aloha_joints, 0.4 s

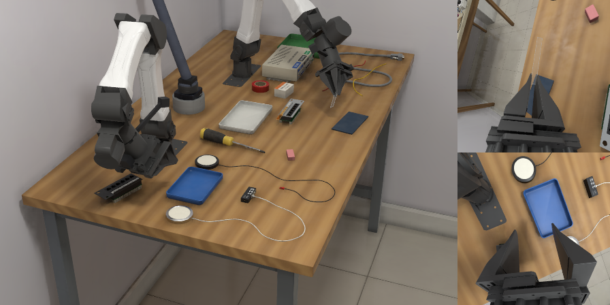R joints -81 7 116 82 71 15, 149 -444 93, 25 43 -87, 96 -21 18, 66. L joints 23 11 120 1 70 112, 455 29 115, 51 -59 -62, -80 -5 -60, 9. Camera 860 -1698 929, -34 80 -50, 92 39 -2
[0.398, 0.188, 2.099, 0.011, 1.222, 1.962, 0.12, -1.410, 0.115, 2.019, 1.426, 1.247, 0.262, 0.88]

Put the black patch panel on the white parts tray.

[0.399, 0.188, 2.099, 0.011, 1.222, 1.962, 0.00, -1.601, 0.352, 1.747, 1.485, 1.390, 0.160, 0.88]
